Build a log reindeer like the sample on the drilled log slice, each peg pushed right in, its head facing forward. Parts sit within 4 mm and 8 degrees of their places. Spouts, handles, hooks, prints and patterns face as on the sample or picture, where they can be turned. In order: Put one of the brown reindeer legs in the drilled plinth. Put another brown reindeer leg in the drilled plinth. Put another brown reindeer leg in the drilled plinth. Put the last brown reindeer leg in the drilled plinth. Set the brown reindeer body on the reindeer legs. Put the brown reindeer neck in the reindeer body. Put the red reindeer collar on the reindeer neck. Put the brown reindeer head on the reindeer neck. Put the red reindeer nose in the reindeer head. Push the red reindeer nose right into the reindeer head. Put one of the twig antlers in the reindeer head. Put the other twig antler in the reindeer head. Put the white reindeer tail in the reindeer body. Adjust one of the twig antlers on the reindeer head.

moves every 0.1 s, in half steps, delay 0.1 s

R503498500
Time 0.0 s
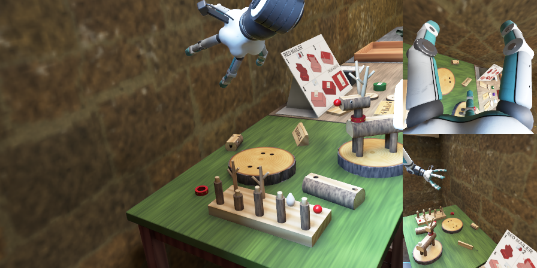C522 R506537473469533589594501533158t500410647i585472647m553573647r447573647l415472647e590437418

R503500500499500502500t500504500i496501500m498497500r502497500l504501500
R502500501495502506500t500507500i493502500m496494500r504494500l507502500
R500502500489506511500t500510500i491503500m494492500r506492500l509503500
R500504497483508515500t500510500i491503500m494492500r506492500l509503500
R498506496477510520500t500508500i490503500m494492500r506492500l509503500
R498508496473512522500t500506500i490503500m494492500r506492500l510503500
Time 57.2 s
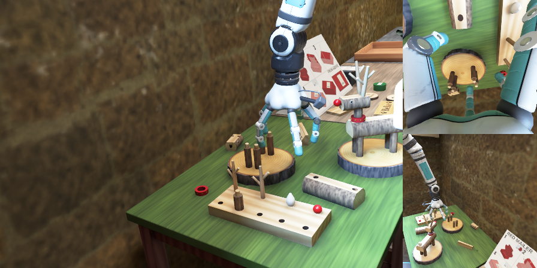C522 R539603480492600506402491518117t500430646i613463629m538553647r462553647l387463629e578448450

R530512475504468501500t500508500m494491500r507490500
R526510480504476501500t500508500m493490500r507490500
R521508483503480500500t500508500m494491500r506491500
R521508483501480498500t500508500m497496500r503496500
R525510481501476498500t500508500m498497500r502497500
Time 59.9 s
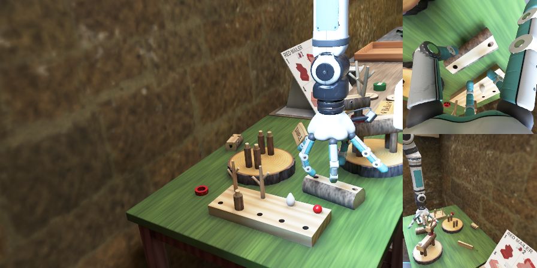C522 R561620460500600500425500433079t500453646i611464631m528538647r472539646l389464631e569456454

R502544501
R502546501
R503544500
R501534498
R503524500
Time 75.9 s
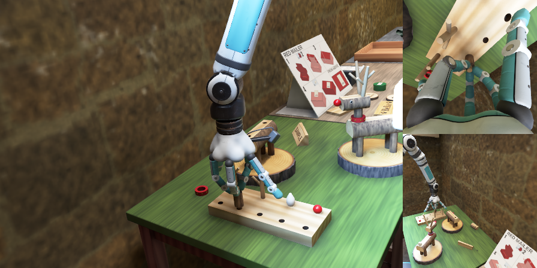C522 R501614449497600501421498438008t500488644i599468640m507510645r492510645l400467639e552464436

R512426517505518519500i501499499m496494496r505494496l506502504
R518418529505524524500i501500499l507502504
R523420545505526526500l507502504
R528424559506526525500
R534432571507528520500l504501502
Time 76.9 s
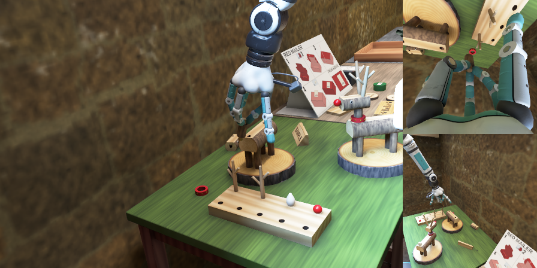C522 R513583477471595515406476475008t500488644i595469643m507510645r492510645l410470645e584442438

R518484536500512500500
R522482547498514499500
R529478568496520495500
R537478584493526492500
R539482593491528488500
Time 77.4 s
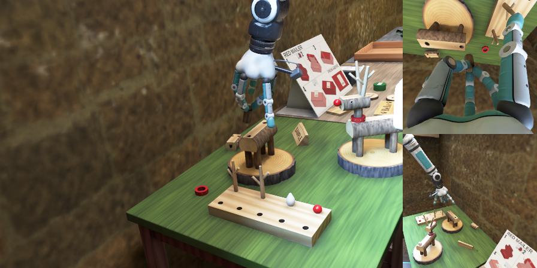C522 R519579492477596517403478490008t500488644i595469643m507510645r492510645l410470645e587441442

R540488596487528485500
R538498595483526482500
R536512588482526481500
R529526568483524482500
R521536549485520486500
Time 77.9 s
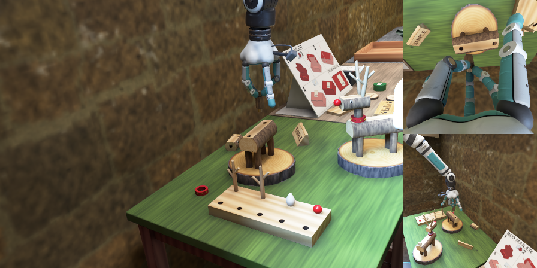C522 R529581516497600504402496518008t500488644i595469643m507510645r492510645l410470645e583449456

R512532527490512490500
R507524510496506495500
R504512501498502499500
R501504498
hold
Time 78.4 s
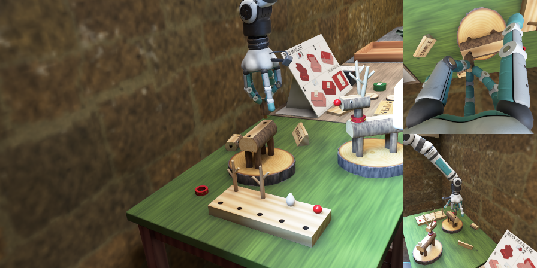C522 R530586518500600500402500522008t500488644i595469643m507510645r492510645l410470645e579454462

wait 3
R503498500
hold
hold
R503504500500500503500
R503510500501500506500
R504514501500500507500
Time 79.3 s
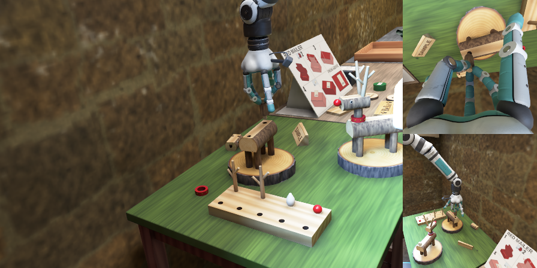C522 R530587518498600500402498522008t500488644i595469643m507510645r492510645l410470645e580454463

R504518501500500507500
R504520498
R502522497500500503500
R502522497
R502524497
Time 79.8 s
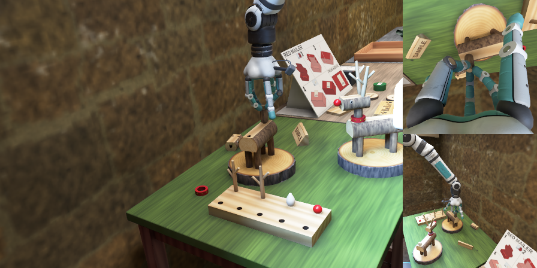C522 R530593518494600500403494522008t500488644i595469643m507510645r493510645l410470645e579456465

R502522497
R502528497
hold
hold
hold
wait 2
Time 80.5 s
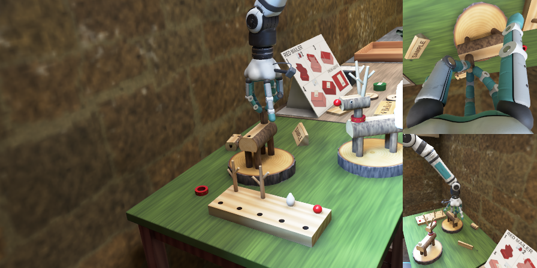C522 R530593518494600501403494522008t500488643i595469643m507510645r493511645l410470645e578457465

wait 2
R502520497
R502514497
R502506497
R501500498i504498497l501501500
R501500498t500503499m498497498r502496498l495499497
Rt500497501i509497493m501502500r499501500l487496492
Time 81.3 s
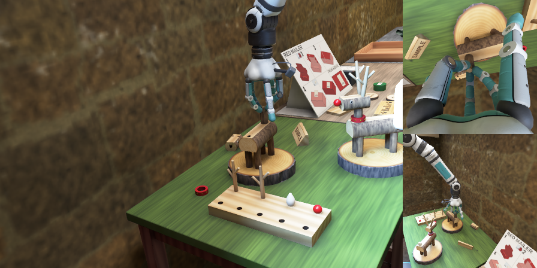C522 R529593518494600500403495522008t500488644i595469643m507510645r493510645l409471644e579456465

Rt500493502i514496489m504505501r496505501l482494489
Rt500492503i514496489m504506502l484495489
Rt500493503l489496491
R503498500t500495502
Rt500499500
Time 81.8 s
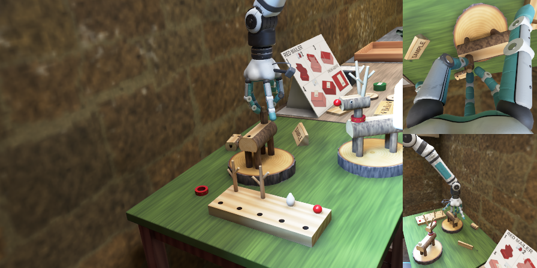C522 R529593518494600500403495522022t500480647i605466636m511515647r489515646l390464632e579456465

Rt500501500i505498496l497499497
Rl497499497
Rt500501500
R503496500i504499497
R503488500i504499496
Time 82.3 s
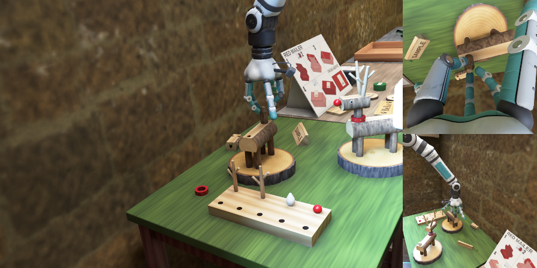C522 R530593518494600500403495522022t500480647i609464632m511516647r489515646l389464631e579456465

R503478500t500499500m501501500r499501501
R498470496503494502500t500495500m503504500r497504501
R493468492506488505500t500492500m505507500r495507501
R484472485512482507500t500490500m506509500r494509500
R473482476517476508500t500491500m506508500r494508500
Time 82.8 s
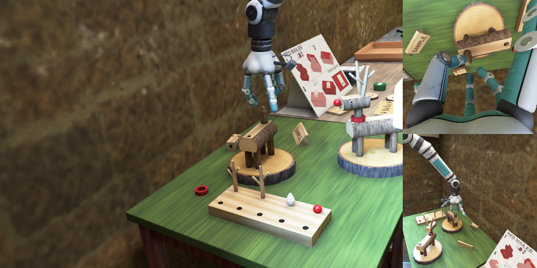C522 R528586517491600504401491514037t500472647i612464629m516522647r485521647l389464631e581452460

R464496472518472509500
R458508470518470509500
R456518469518468509500
R456524469515468509500
R458528470514468508500
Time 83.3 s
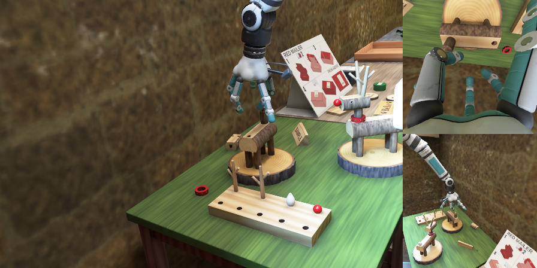C522 R516589509480597517403483484050t500467647i612464629m519527647r481527647l389464631e578451455

R458530470515468507500
R456532469515466504500
R455532470513466503500
R460530474509470502500
R467526477506474499500
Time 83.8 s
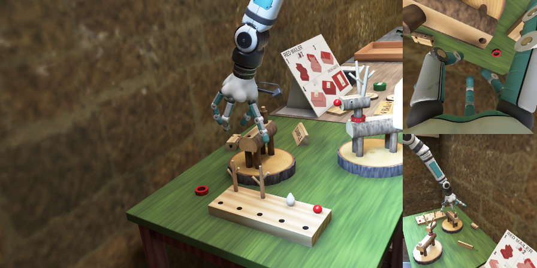C522 R503598502472594521413484453050t500467647i612464629m519527647r481527647l389464631e569456454

R476520482504480498500
R483516487504484498500
R478516486502482497500
R472524481502478494500
R464532478500472490500
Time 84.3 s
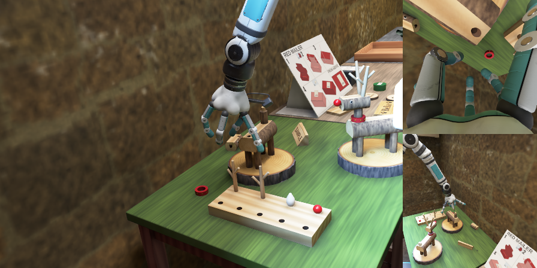C522 R496604497472594518423489437050t500467647i612464629m519527647r481527647l389464631e563461454

R458536475500468487500
R458536475499468484500
R461536475496468482500
R464536478495468481500
R466536479495470481500
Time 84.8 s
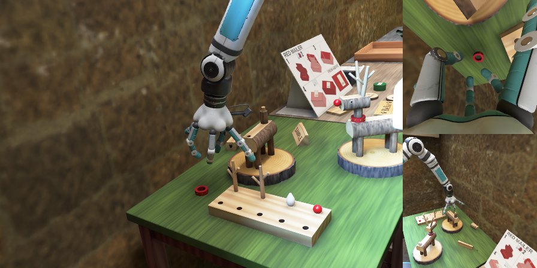C522 R484615489485598508446498416050t500467647i612464629m520527647r481527647l389464631e552473454

R471532482493474482500
R475530483492476484500
R480528487494478485500
R485524491495482486500
R491516495496488492500
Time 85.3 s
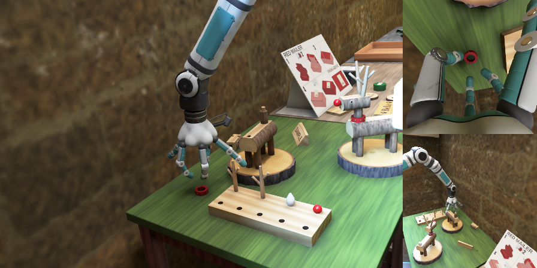C522 R478623486498600501463500407050t500467647i612464629m520527647r481527647l389464631e544487454

R495510496498492496500
R498504499
R501500498498498499500
R503498500
hold
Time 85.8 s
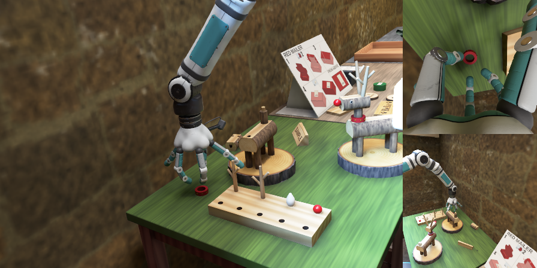C522 R477624485500600500467500406050t500467647i612464629m520527647r481527647l389464631e543490454

hold
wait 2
R502510501
R502522501
R503536500
R503542500
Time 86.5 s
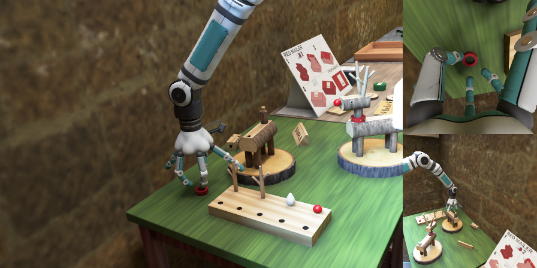C522 R477629485500600499467500406050t500467647i612464629m520527647r481527647l389464631e542493455

R503538500502500501500
R504528501
R503512500
hold
R502500501
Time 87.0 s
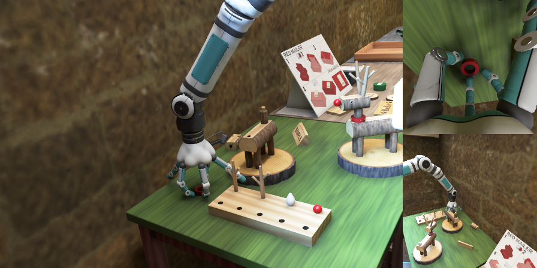C522 R477635485500600500467500406050t500467647i612464629m520527647r481526647l389464631e540498456

Rt500505500m498497500r502497500
Rt500506500m497496500r503496500
Rt500506500m497496500r503495500
Rt500506500m497496500r503495500
Rt500506500m497496500r503495500
Rt500506500m497496500r503495500
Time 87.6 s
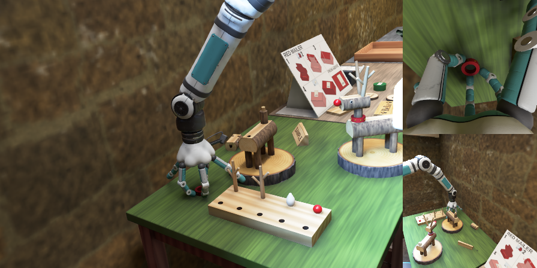C522 R477635486500600500467500406035t500475647i612464629m516522647r485521647l389464631e540498456

Rt500501500m500499500r502498500
Rt500505497i499500501m498497498r502497498l499500499
Rt500508496i496501504m496495497r504495497l501501501
Rt500511495i494502505m495493496r505493496l505502504
Ri494502505l506502505
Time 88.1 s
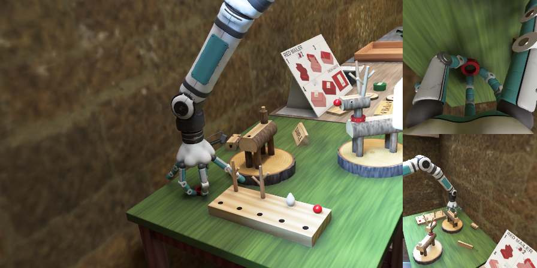C522 R477636485500600500467500406033t500477647i609464632m515521647r486520647l392465634e540498456

Rt500509496i494502505l506502504
Ri494502505l503501502
Ri494502504l501500501
Ri494502504l499499499
R506494499i494502504
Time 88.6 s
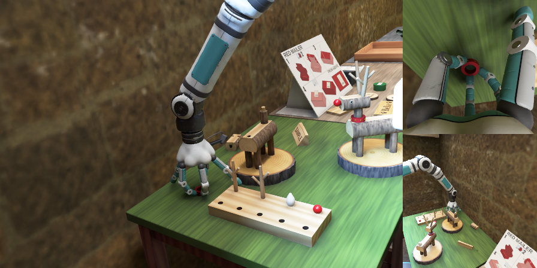C522 R477636485500600500467500406032t500477647i600468639m515521646r486520647l402468641e540498456

R506482499500502500500i493502504
R503468500501508506500
R504456501504514511500
R508446503507522518500i497501502m495494497l497499498
R512438504507526520500
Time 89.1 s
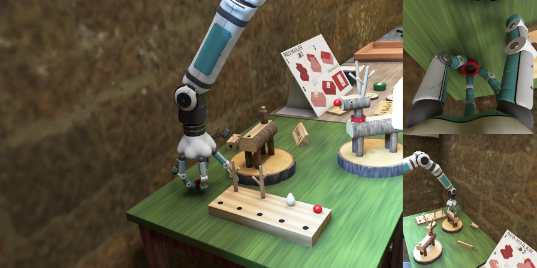C522 R478627486492600504457500410032t500477647i593470644m515521646r486520647l403468642e544488454

R518436506507530520500
R521434509504530521500
R526436512504530521500
R529436518503530520500
R537438521501532518500i501500499
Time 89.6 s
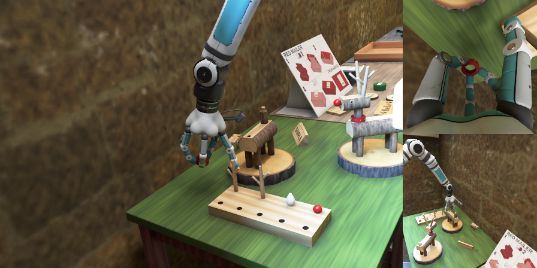C522 R483610489476596513435493425032t500477647i591470645m515521646r486520647l402468641e554469452

R542438525501534516500
R542446525499530512500
R537456521497526508500i498501500
R531468519496520505500
R526476515498516503500
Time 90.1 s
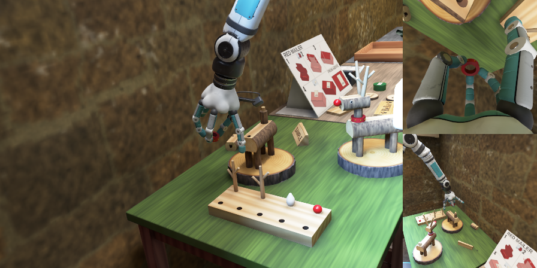C522 R493597495470594519418484445032t500477647i589471645m515521646r486520647l402468641e565458451

R526478515498516503500
R534472521496520502500
R548466529493526500500
R557464534490532497500
R561464539488534496500
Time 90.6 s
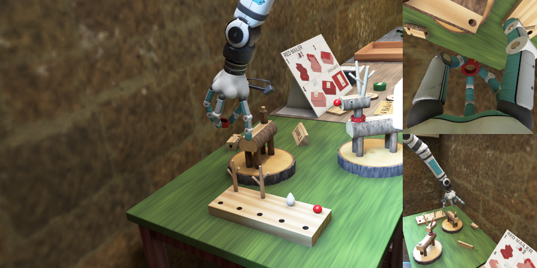C522 R504589502474595519407482467032t500477647i589471644m515521646r486520647l402468641e573452451

R561470539486534492500
R559476538485534491500
R559478538484532488500
R559482538484530488500
R558490537484530485500
